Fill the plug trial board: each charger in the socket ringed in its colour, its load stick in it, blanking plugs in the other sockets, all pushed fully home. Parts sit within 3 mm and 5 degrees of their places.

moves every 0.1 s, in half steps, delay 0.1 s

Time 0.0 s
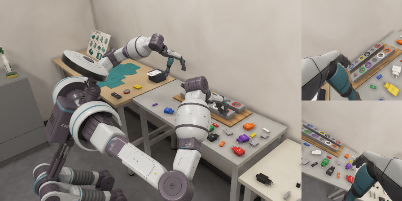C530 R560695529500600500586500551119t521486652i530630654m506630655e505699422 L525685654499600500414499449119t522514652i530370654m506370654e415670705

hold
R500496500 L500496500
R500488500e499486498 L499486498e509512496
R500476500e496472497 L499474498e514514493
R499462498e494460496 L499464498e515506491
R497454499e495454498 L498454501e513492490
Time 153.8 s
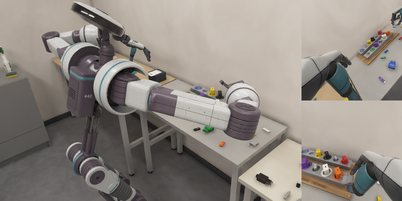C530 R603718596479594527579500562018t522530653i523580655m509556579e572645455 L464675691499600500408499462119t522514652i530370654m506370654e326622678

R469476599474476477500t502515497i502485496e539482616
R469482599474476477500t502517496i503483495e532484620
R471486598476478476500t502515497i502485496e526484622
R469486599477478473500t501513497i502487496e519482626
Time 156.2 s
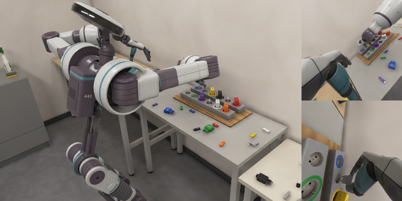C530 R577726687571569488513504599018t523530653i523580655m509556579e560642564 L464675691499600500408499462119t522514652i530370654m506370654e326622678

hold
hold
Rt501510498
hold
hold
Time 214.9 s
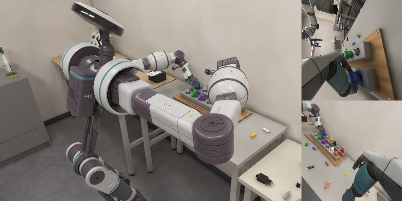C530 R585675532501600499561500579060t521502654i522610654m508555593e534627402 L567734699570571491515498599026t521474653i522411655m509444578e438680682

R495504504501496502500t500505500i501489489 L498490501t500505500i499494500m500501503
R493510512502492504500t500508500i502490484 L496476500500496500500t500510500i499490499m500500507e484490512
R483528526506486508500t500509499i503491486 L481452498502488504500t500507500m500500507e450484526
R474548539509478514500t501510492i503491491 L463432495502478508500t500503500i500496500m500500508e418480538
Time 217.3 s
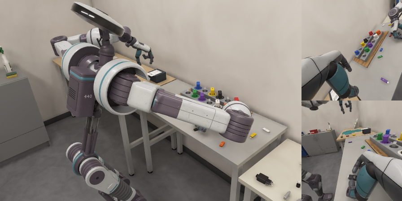C530 R550752583440577479467500594014t524534634i526583635m508555593e572667469 L472679692498600507402500478037t521482653i521403654m509445593e336631685

R503500501 L458484500490476498500
L473490499495486498500
L487496501497492499500
hold
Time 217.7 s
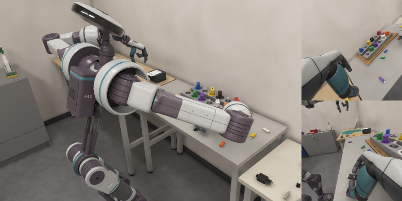C530 R550752583440577479467500595014t524534634i526583635m508555593e572668469 L464675691500600501407500462037t521482653i521403654m509445593e325624678

R500500500 L500500500
hold
hold
R499502507
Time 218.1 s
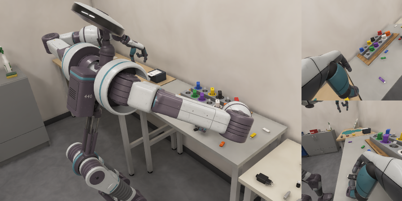C530 R550752583440577479467500595014t524534634i526583635m508555593e572667469 L464675691500600500407500462037t521482653i521403654m509445593e325624678

R499506512
R500516513
R500524509
R500522504
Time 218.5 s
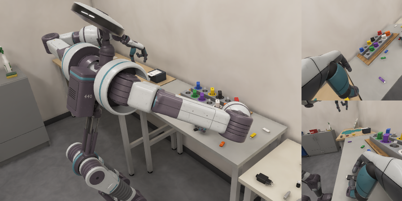C530 R550754585440577479467500595014t524534634i526583635m508555593e572669471 L464675691500600500407500462037t521482653i521403654m509445593e325624678

R501516502
R500508500500500500500
hold
Rt499499500
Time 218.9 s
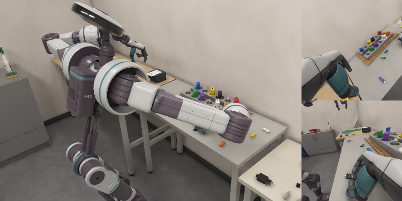C530 R550756585440577479467500595014t525534633i526583635m508555593e571670473 L464675691500600500407500462037t521482653i521403654m509445593e325624678

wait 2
Rt499504500i500497500
R499502498i500495500
hold
Rt499503500i500495500
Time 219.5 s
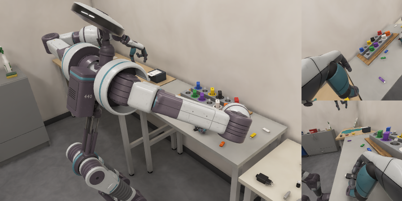C530 R550756585440577479467500595010t525537633i526579635m508555593e571670473 L464675691500600500407500462037t521482653i521403654m509445593e325624678

Ri500495500
hold
Rt499502500i500495500
Rt499499500i500499499
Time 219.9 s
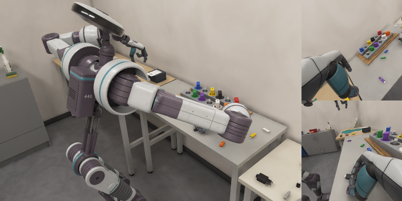C530 R550756585440577479467500595006t525538633i527575635m508555593e571670472 L464675691500600500407500462037t521482653i521403654m509445593e325624678

Rt500502499i501497498m500500498
Rt500505498i501495497m500499496
hold
Rt500507498i501494498m500500496
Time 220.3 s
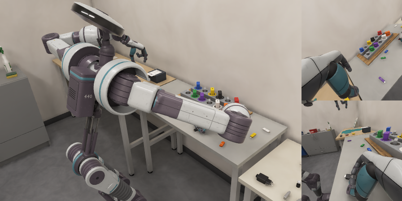C530 R550756585440577479467500595004t525539632i527573635m508554590e571671472 L464675691500600500407500462037t521482653i521403654m509445593e325624678

Rm500500496
Rm500500496
Ri501493497m500500496
R501498502m500500496
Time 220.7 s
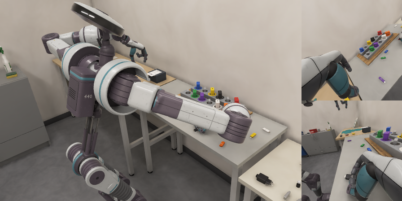C530 R550756585440577479467500595004t525540632i527573635m508554585e571671472 L464675691500600500407500462037t521482653i521403654m509445593e325624678

R502492504
R504480509503500496500i501494497m500500496
R510470517504504489500t501503499i501496498
R522458532506508480500i501497499m500501498e511464495
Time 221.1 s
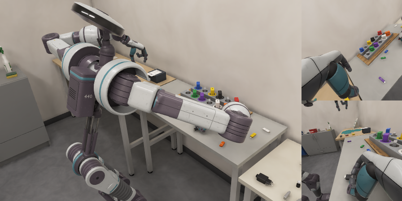C530 R550754586441579480467500595004t524540632i527573635m508554581e571670472 L464675691500600500407500462037t521482653i521403654m509445593e325624678

R535448550510510469500m500501500e515450499
R544442566512514459500m500501501
R548442575512516455500i500496498
R550444578512518450500t500505499i500495498m500500499
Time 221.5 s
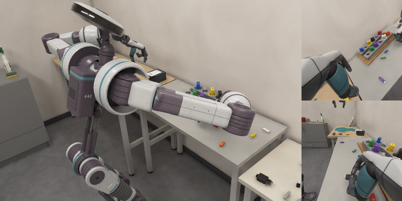C530 R558744598460591489475500597005t525539633i527573636m508555580e574661472 L464675691500600500407500462037t521482653i521403654m509445593e325624678

R551446580511518448500i501494497e521438530
R552448582510518447500t501506498e520438542
R552450582509516447500t501507497i501493496e517446550
R551450585509516447500m500501499
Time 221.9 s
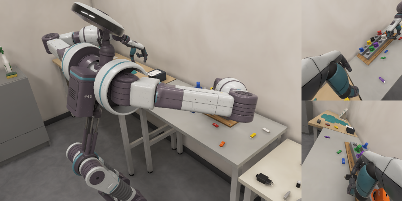C530 R572733616497600499489500599004t524540633i527573636m508555579e579647481 L464675691500600501407500462037t521482653i521403654m509445593e325624678

R552456584506516446500t501507498i501492497
R551458586505518445500
R554460587504518443500
R555462589501518442500e499508593
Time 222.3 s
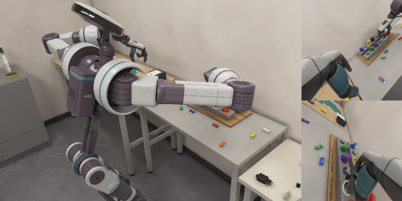C530 R584724633532595501500499600004t524540633i527572636m508556578e580645495 L464675691500600500407500462037t521482653i521403654m509445593e325624678

R555466589500518443500e496508605
R554474587498516444500e490512611
R549484581497516446500e484516607
R544494570498514453500e480518598 L500500500500500500500
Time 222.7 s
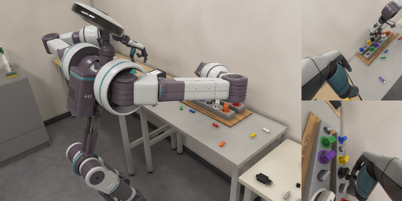C530 R595718648560580496509498600005t524540633i527572636m508556578e579646511 L464675691500600500407500462037t521482653i521403654m509445593e326624678

R534510553498510463500
R522522534497506475500
R512522516498504486500
R505516506
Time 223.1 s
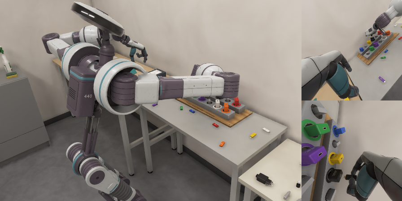C530 R602719658576564490516497599005t524540633i527572636m508556578e575651528 L464675691499600500407500462037t521482653i521403654m509445593e325624678

Rt501506498i501494496
Rt501504499i501496498
R499502498t501503499m500499501
Rm500499502
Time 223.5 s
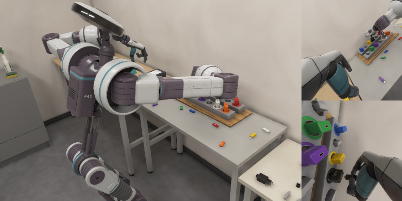C530 R602720658577563490516497599005t525539633i527573636m508556579e575652529 L464675691499600500407500462037t521482653i521403654m509445593e325624678

hold
Rm500500502
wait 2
R501504502502500499500
R501506502504500498500
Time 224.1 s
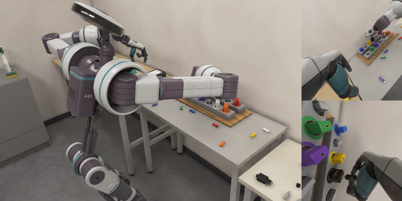C530 R602720658577563490516497599005t525539633i527573636m508555581e575652528 L464675691499600500407500462037t521482653i521403654m509445593e325624678

R499512503
R500514500
R500516500
R500514500
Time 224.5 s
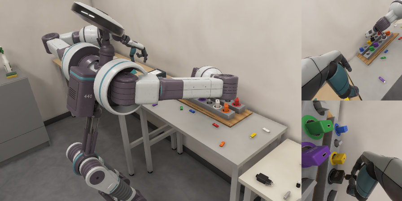C530 R602722659577563491516495599005t525539633i527573636m508555581e575654529 L464675691499600500407500462037t521482653i521403654m509445593e325624678

hold
hold
Rt501504499
hold
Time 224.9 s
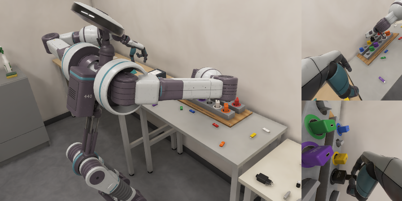C530 R602724659577563491516495599005t525539633i527573636m508555581e574655529 L464675691499600500407500462037t521482653i521403654m509445593e325624678

hold
R500502500t500502500i500498499
Rt500500499i500499500
Rt500499500i500501500
hold
R502502499t501499500i500501500
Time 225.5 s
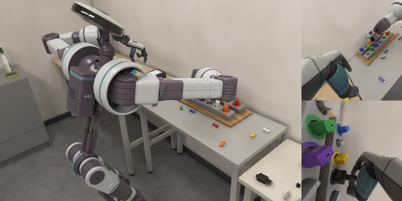C530 R602724659577563491516495599006t524538633i527574636m508555581e574655529 L464675691499600500407500462037t521482653i521403654m509445593e325624678

R502500499t501498500i500502500
R501486497497500499500t500494501i499506500m500500501e503484501
R500470496496500500500t500493500i499510499m500499506e506474499
R499454485494500501500t500496500i499507499m500499508e510464489
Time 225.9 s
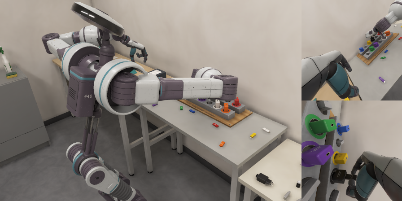C530 R602723658577563490516496599012t525534634i526578636m508555582e574654529 L464675691499600500407500462037t521482653i521403654m509445593e325624678

R499458470493500503500t500500499m500499508e513466476
R502474466494500501500t500502500m500500506
R502504471
R501524484
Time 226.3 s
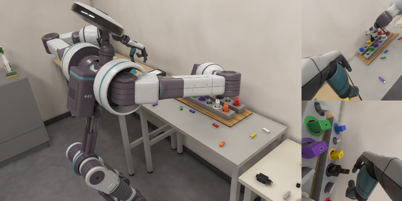C530 R602717652577563488515500599015t525533633i526583635m508554592e577648524 L464675691500600500407500462037t521482653i521403654m509445593e325624678

R503522496m500500501
R499522503
R498526501
R498526501
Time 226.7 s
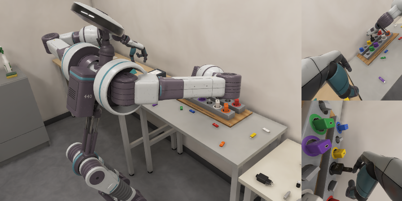C530 R602719652577562488516499599014t525533633i526581634m508554593e577649523 L464675691500600500407500462037t521482653i521403654m509445593e325624678

hold
R501524502496500502500i499502503
Ri499503503
Ri499504504
